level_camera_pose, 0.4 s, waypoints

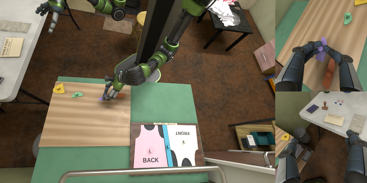R -418 554 609, -65 62 -44, -56 0 83, 126, tips 0 -75 146, 12 74 147, -12 74 147. L -76 681 243, -55 68 -48, -33 35 88, 4, tips 0 13 145, 12 -6 145, -12 -10 146. Base. Camera 766, 14 91 38, 99 -15 0
R395638402435562456444500583126t500500500i500500500m500500500 L481670311445568452467535588004t500500500i500500500m500500500 B500500500

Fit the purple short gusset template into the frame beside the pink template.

R395639402 L506670298473569432427532561000t500496499i500503499m500505498
